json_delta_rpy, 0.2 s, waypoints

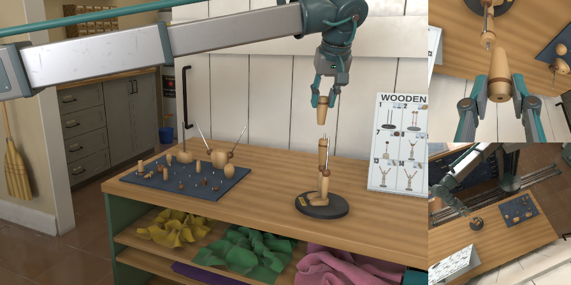R 693 -693 293, 37 21 -90, -46 89 1, 27. Base. Camera -230 -880 474, 84 45 -30, 46 -89 -2

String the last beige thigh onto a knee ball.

{"arm": {"position": {"x": -1.1, "y": -21.0, "z": -2.9}, "rotation": {"roll": 0.0, "pitch": 0.0, "yaw": 0.4}, "grip": 0.00}, "base": {"forward": 0.0, "left": -0.1, "turn_left": 0.0}}
